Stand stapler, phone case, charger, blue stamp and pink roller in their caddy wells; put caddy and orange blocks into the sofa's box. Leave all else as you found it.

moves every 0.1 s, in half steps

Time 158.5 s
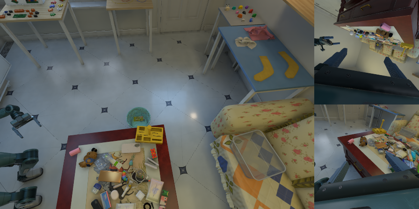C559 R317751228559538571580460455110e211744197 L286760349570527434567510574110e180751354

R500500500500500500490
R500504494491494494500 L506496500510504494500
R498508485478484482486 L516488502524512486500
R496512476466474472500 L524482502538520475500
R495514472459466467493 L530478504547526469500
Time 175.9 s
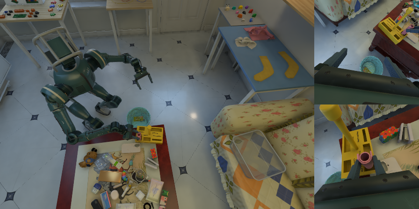C559 R471789353574567494492499400036e358768343 L483762455542571443419500441110e432764543

R500510500
R500514500
R499518502e498514508
R500520500
R500522500
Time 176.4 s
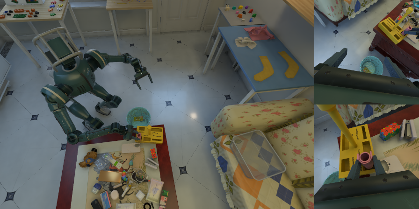C559 R471794353574567494492499400036e358770344 L483762455542571443419500441110e433764543

R500520500
R500520500
R500512500
hold
hold
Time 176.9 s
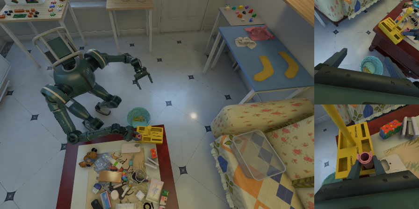C559 R472797353575566494492499400036e357772345 L483762455542571443419500441110e432764543

R498506501499500502510
R498506501499500502509
R500504500
hold
R487490501
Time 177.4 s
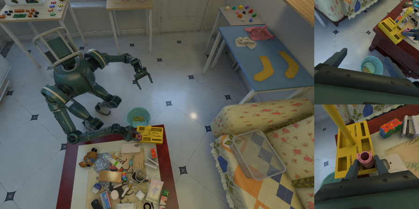C559 R471797353574567493492499400045e357772345 L483762455542571443419500441110e433764543

R466474503
R453458498500502500500
R453448492497502495503
R469442477492504483505
R496436460481506468500
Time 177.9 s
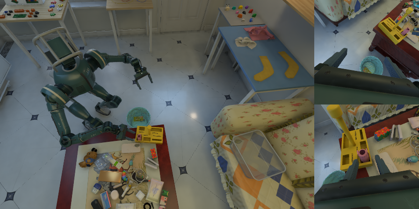C559 R461784350580559488489495401050e347770339 L483762454542571443419500441110e432764543

R515426450471504453503
R520412447463496443500
R516406455457484443503
R508410469452472448500e461476475
R500426485449460458503e464442457
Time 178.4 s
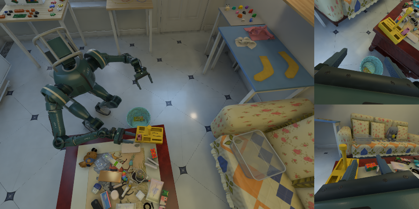C559 R465761339599508489493463407059e338768335 L483762454542571443419500441110e432764543

R492446498447450472500e471418451
R485470502449448491503
R479494501451452506500e490394460
R475512493452456516500e495400472
R469534486451458530500e505402481
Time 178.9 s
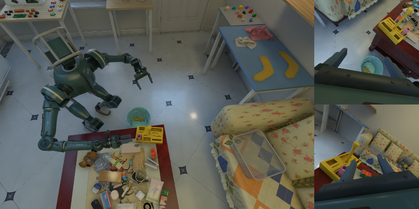C559 R460757339594513531530426439062e333743324 L483762454542571443419501441110e432764543

R462544473450462543504e511404488
R455556457449472553500e516408496 Le500498500
R450560446450482557500e524416502
R445558432449490559500e523422508
R440554420451498562500e530432512
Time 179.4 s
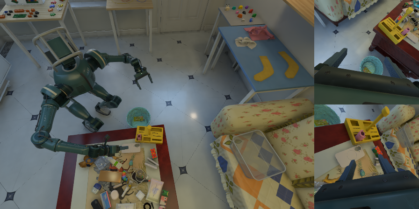C559 R446773324566570527575436484066e337720323 L483762454542571443419500441110e432764543

R437548411451508562500
R434540404449516559503e531458514
R431530401450522557500e529486510
R429522401448526555500e531500508
R428514403448530550500e535502509
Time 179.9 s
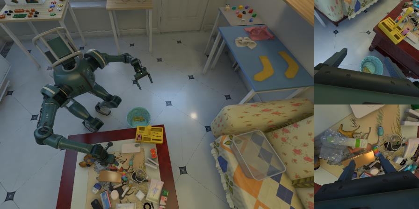C559 R427781297519596478597478487069e345711326 L483762454542571443419501441110e432764543

R429506407447534546500e535510509
R428504413448538542500e537522508
R430506420446540540500e537534510
R432514426448538534500e545542510
R443530440456532528500e538552512
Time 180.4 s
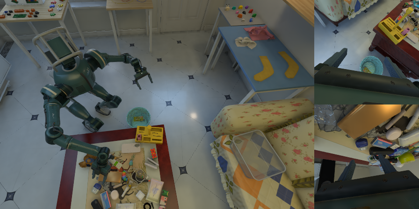C559 R408783273471572437590499457069e355717328 L483762455542571443419500441110e432764543

R464552464473518516500e527558507
R486562484
R497540495
R501516502
hold
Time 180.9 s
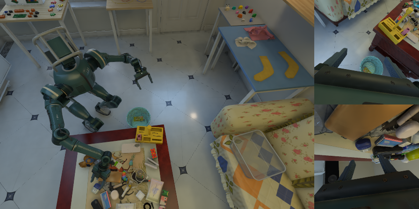C559 R404792270464566434588499452069e359726330 L483762455542571443419500441110e432764543

hold
hold
R492522490
R484542481502498501500
R484548481
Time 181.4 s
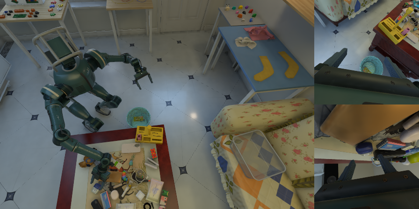C559 R403796268465566434588500453069e358729329 L483762454542571443419500441110e432764543

R488540484502498499500
R492534490
R496530493
R501526498
R500524500
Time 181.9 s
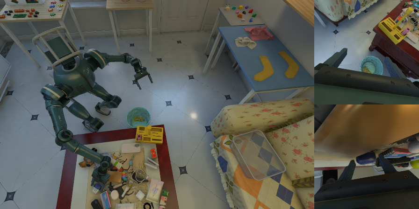C559 R401806265466567435589500453069e360735330 L483762455542571443419500441110e432764543

R498514499
hold
hold
R500500500500500500469
hold
hold
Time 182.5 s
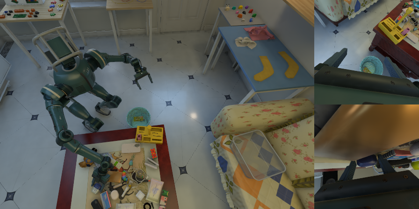C559 R401808265466567435588500453060e360736331 L483762455542571443419500441110e432764543

hold
hold
hold
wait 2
R500468500
R496434499501498498500
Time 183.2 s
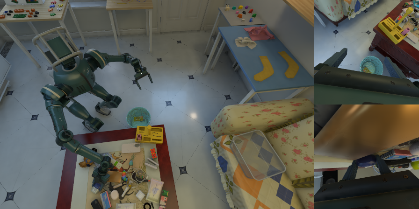C559 R401805265466567434589500454052e359734330 L483762454542571443419500441110e432764543

R484414500495496486500
R468414504489494472500
R459418506487492453500
R457428507491490440500
R456438511499488432500
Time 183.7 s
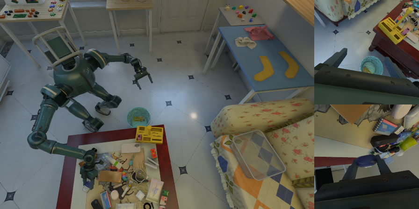C559 R393783266493569428586467461052e327720322 L483762454542571443419500441110e432764543

R455446515509486426500
R452452516521486427500
R452458518532488432500
R449466520543488439500
R447472521552488445500e412548553
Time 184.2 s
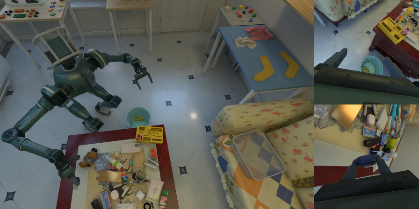C559 R379770271546571447556430455052e286729332 L483762455542571443419500441110e432764543

R445476521560488454500e441546542
R444480523565488463500
R441488526571488475500
R437494529574488486500
R430502529576488501500
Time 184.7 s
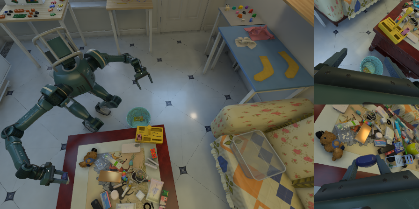C559 R363765278570571497543454422052e278736338 L483762455542571443419500441110e432764543

R426512530575488513500
R429532527560490516500
R435548520540492515500
R456542511522496512500
R482518504
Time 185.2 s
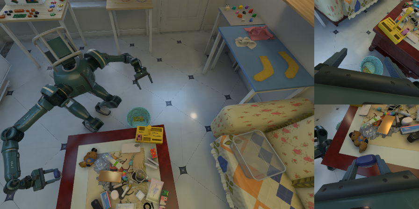C559 R346774284561570536552499415052e283731333 L483762454542571443419500441110e432764543

hold
hold
B500500501
B500499507
B500499517
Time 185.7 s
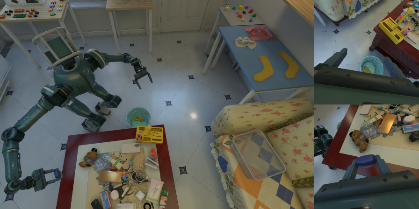C559 R347774284560571537553500415052e284731333 L483762456543571443420500440110e432764543

B501498528
B502498539
B502497548
B502497556
B502496563
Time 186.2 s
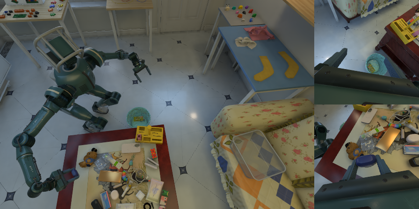C559 R378774286552571547567500426052e304731324 L481762479552571452432500427110e417764555

B502496569
B502496573
B503496576
B503496578
B503495578
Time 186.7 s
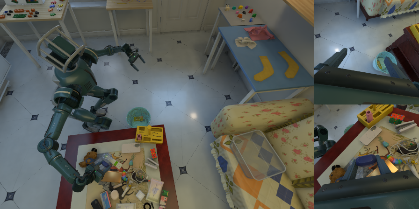C559 R420774299539571559584500446052e343731316 L470762512563571467453500412110e386764569

B503495577
B503496574
B502497569
B502497562
B502496555
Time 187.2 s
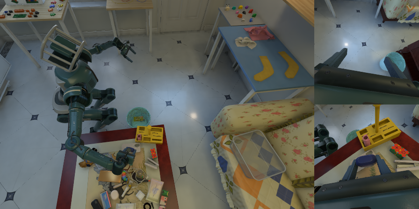C559 R463774326520571568596500472052e380731319 L449762544570571486480500402110e354764575

B502497548
B501498538
B501499528
B501499517
B500499507
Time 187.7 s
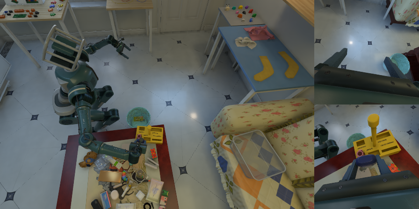C559 R477774340512571569599500483052e398731324 L438762555571571494492500400110e339764574

hold
hold
hold
hold
R521500485502492501500
R541498469501486502500
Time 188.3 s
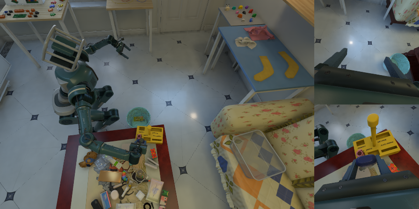C559 R478774338511570570599500485052e402730326 L438762554571571494492501400110e338764574

R544512491500486500500
R532542535498492499500
R519556561
R510548558
R504536547501500498500
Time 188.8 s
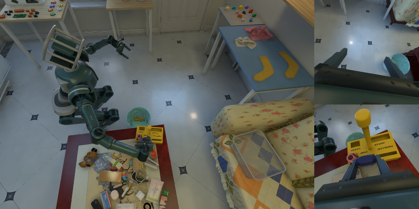C559 R485783345505571571600501492052e414727331 L438762554571571494492500400110e338764574

R502530538
R501520527
R501508513
hold
hold
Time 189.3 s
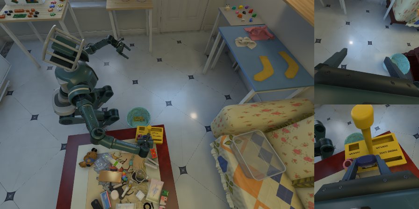C559 R486788352506570571600500492052e413727331 L438762554571571494492500400110e338764574

R501506502
R503514505
R501516502
R500512500501500498500
R500510500
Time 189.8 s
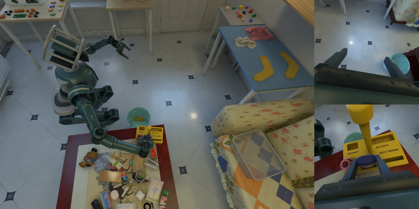C559 R486791353506570571600499492052e414728331 L438762554571571494492500400110e338764574

R500512500
R500516500
R500520500
R500522500
R500520500
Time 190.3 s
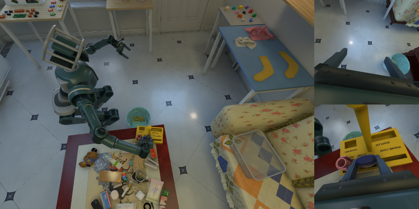C559 R486796353506570571600499492052e416728332 L438762554571571494492500400110e338764574

R500512500
R500504500
hold
hold
R500500500500500500511
hold
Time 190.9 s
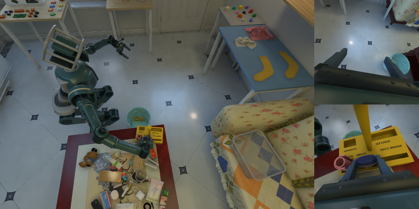C559 R486797353506570571600499492054e417729333 L438762554571571494492500400110e338764574

hold
hold
R499492487
R497476464
R495462449
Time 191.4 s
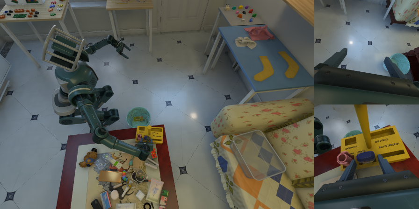C559 R486794348506570571600499492063e416729333 L438762554571571494492500400110e338764574

R496456445502504501500
R502460453507518504500
R512468470513534505500
R520472480519548505500
R524472479527558509500
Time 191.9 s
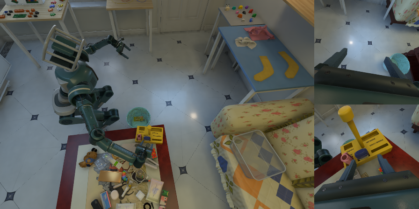C559 R489784338525562574593506464063e412728330 L438762555571571494492500400110e338764574

R526470474532564513500
R525470467534566513500
R522472462536566514500
R519474458540564515500
R518474455543562516500
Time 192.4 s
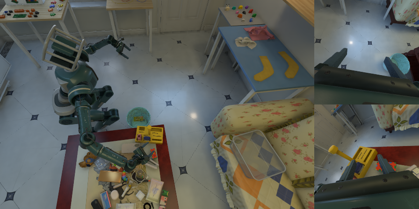C559 R495776328562543566554538425063e398729324 L438762554571571494492500400110e338764574

R515474450544560514500
R512476447546560514500
R510480447548558515500
R506482444548556513500
R503484441550556513500
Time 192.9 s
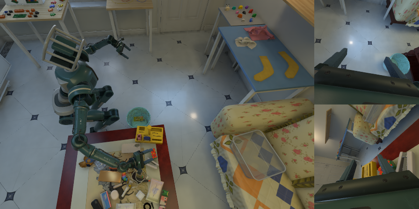C559 R498771315585530544510572432063e387730322 L438762555571571494492500400110e338764574

R499486440553554512500
R495488441553554510500
R492492438553554510503
R489494439554552508500
R487498441554552506500
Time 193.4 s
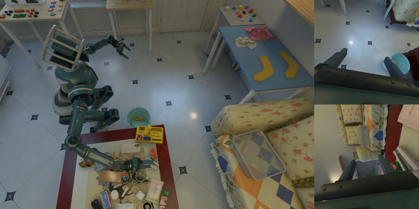C559 R496768296596526507475596487066e379728321 L438762554571571494492500400110e338764574

R483500440555552504500
R480502441557550505500
R476506442557550503500
R475508446555552502500
R472510447556552500500
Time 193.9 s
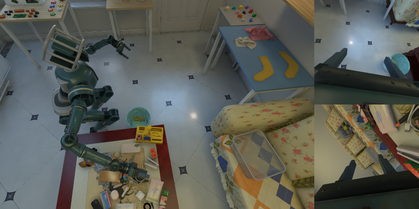C559 R490770281591534476481585549066e375725321 L438762554571571494492500400110e338764574

R470514449556552498500
R467516452554552498500
R466520456554552498500
R463522459555552496500
R464526464555552496500e512476503
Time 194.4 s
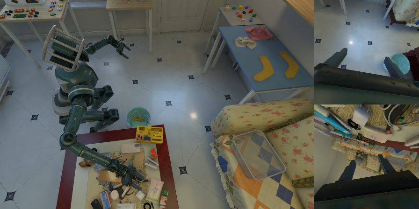C559 R480775268575550457519546587066e375720321 L438762554571571494492500400110e338764574

R462528465553554495500e516480502
R463534469553554495500e512496501
R462540473553554493500
R467550477545546495500
R475560479530532497500
